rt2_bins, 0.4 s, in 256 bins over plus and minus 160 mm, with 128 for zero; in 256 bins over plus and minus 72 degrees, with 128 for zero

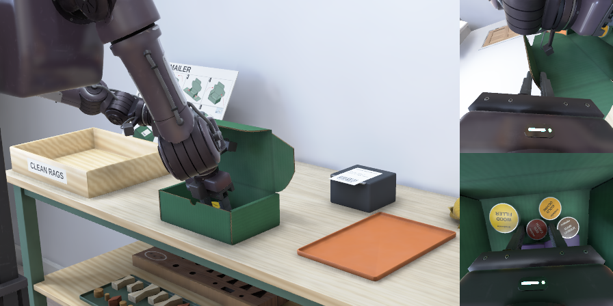R 464 -40 17, 31 0 -95, 0 -100 0, 50. L 493 43 231, 41 -91 -9, 30 22 -93, 16. Base. Camera -669 -1228 631, 68 68 -27, 70 -71 -4

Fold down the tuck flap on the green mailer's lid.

0 128 128 128 128 128 128 138 136 128 102 161 71 113 219 128 128 128
